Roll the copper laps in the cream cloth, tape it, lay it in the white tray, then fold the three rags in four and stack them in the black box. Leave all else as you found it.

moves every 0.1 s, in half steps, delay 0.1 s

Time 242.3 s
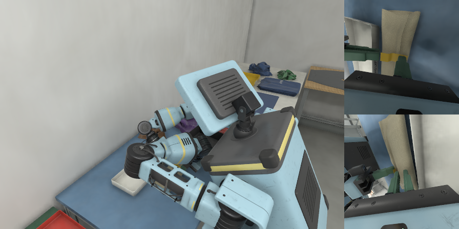C530 R497697465559571462440570539012e538643506 L510703458460588526574547452000e470636402

R505482522507500510500
R505484517506500508500
R502490510
hold
hold
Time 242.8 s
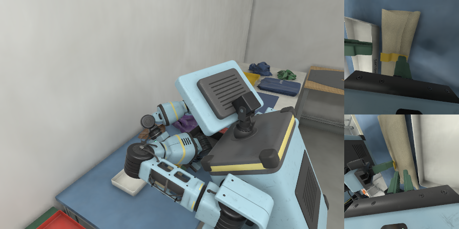C530 R498693470554577465436564542012e542637511 L510703458460588526574547452000e470636401

hold
R511498510505500507540 L498500501498500496500
R520494522508500514540 L498496501498500494500
R529490531512500517540e544462542 L499492503497500493500
R532490534512500519529e548456540 L499490503493500490500e495492489
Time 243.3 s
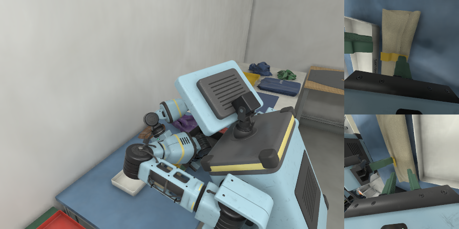C530 R501693473549581468432558545038e545635515 L510702458463589524575545451000e470636401

R532488534513500520500 L495492504489500485500
R531490532513500520500 L492494506488500481500
R531492530513500520500 L492496506487500480500
R527494528515500520500 L492496506487500480500
R525498522515500520500 L493498505486500478500
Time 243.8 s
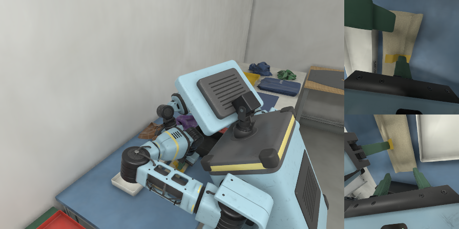C530 R510690482531593479422538551060e559625526 L508700460477596515581527447000e467637397

R523500514513500520500 L493502505483500475500
R523502512512500519500e540472513 L493506505483500475500
R521504513512500519500e537474510 L493506505486500478500
R520502511513500520500 L496508502492500486500
R520502511513500520500 L498508501496500495500
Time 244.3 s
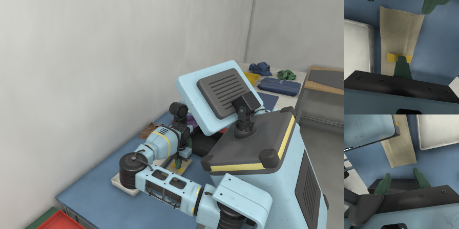C530 R515691486513599491417515554060e571618531 L506701461499600501584502445000e466642395

R518502512512500519500 L500508500
R516500511511500515500 L500506500500500500500
R509500505 L500504500
hold
hold
